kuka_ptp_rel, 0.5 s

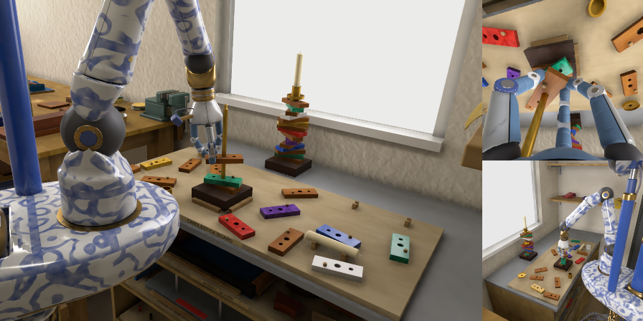R joints 19 15 55 130 -28 41 -17, 374 155 146, 12 -5 -99, 30 95 -1, 25, tips 0 -39 148, 8 9 147, -7 8 147. Torso joints 576. Base. Camera -49 -721 499, 48 80 -36, 87 -49 5

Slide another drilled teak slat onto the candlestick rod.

PTP_REL {A1 -7.04, A2 5.99, A3 -6.70, A4 1.94, A5 -10.12, A6 -4.95, A7 9.67}
GRIP(10.7)
